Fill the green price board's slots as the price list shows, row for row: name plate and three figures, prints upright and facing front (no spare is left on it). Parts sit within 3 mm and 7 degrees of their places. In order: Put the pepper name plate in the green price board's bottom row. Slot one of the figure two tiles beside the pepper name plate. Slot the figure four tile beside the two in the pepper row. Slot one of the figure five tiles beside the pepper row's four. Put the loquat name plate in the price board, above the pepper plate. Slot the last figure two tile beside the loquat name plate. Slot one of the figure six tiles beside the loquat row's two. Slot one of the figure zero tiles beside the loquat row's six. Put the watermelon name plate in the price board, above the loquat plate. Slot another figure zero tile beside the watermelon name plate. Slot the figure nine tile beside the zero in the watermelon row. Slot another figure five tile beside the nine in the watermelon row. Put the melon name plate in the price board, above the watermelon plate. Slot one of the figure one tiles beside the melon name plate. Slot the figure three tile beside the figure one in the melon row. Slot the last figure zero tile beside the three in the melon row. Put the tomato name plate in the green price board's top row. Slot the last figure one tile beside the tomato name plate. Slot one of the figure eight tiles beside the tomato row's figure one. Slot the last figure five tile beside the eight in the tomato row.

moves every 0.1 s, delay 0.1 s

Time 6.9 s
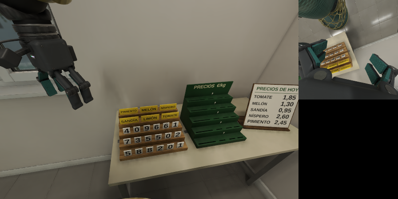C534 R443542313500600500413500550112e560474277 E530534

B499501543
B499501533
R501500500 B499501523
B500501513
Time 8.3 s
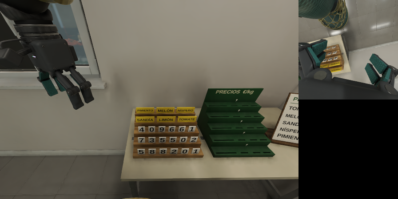C534 R443542313500600500413500550112e559474279 E530534

E467554
E456571
E459566
E473543
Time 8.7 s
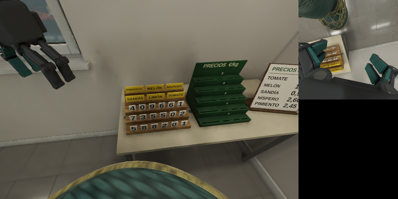C547 R432537307500600500407500538112e551469289 E522547

hold
hold
hold
hold
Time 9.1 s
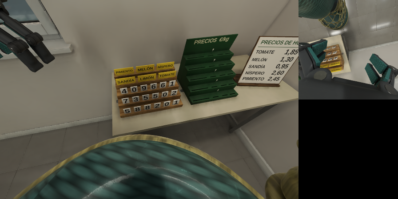C553 R427535304500600500405500531112e547467294 E518553

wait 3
R499500501
R498501505501501501500
R497502509503501502500
R497502513504501504500
R495503517505502505500
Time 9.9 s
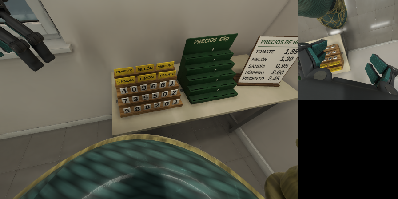C553 R426535306499600501405498532112e547467294 E518553

R494504521506503506500
R492504525507503506500
R492503529508503507500e505503505
R491502533510503509500e507504506
